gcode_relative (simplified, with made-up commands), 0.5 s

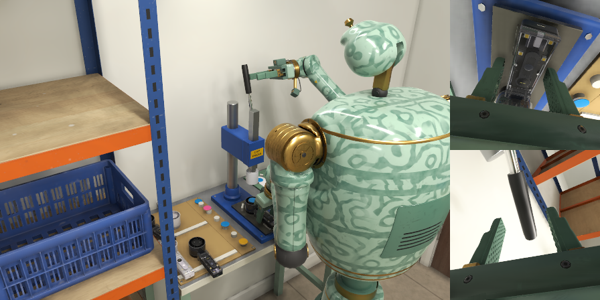R 543 82 483, 5 100 -6, -96 6 28, 55. L 345 129 31, 27 4 -96, -20 98 -2, 52. Base. Camera -699 732 930, 81 -35 -47, -39 -92 0

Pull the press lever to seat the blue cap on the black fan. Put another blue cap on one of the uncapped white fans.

T2 G91 G1 X-4.1 Y50.7 Z46.0 A-0.2 B1.4 C0.0 S41.6
